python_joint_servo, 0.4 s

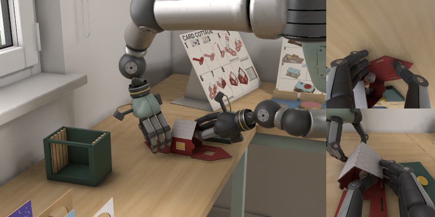R joints -17 6 -38 116 33 -28 71, 507 -39 44, 90 15 -40, 22 -97 14, 0, tips 0 -6 144, 23 6 146, 0 8 147, -23 6 146. L joints 88 6 -117 55 -69 29 -61, 578 65 27, -24 -12 -96, 90 -39 -17, 56, tips 0 37 145, 23 -36 147, 0 -36 147, -23 -36 147. Torso joints 725. Base. Camera -248 1003 550, 61 -72 -32, -77 -64 -1
right.servo_j([-0.291, 0.098, -0.663, 2.016, 0.577, -0.494, 1.235])
right.gripper.move(0.000)
right.move_thumb(0.000, -0.006, 0.144)
right.move_index(0.023, 0.006, 0.146)
right.move_middle(0.000, 0.008, 0.147)
right.move_ring(-0.023, 0.006, 0.146)
left.servo_j([1.535, 0.107, -2.048, 0.961, -1.205, 0.500, -1.069])
left.gripper.move(0.056)
left.move_thumb(0.000, 0.037, 0.145)
left.move_index(0.023, -0.036, 0.147)
left.move_middle(0.000, -0.036, 0.147)
left.move_ring(-0.023, -0.036, 0.147)
torso.move(0.725)
base.move(0.000, 0.000, 0.000)

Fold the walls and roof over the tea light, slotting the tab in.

right.servo_j([-0.287, 0.096, -0.671, 2.015, 0.596, -0.495, 1.188])
right.move_thumb(0.000, 0.009, 0.136)
right.move_index(0.023, 0.002, 0.145)
right.move_middle(0.000, -0.006, 0.141)
right.move_ring(-0.023, 0.001, 0.144)
left.servo_j([1.524, 0.086, -2.068, 0.925, -1.218, 0.526, -1.080])
left.gripper.move(0.055)
left.move_thumb(0.000, 0.036, 0.145)
left.move_ring(-0.023, -0.034, 0.146)
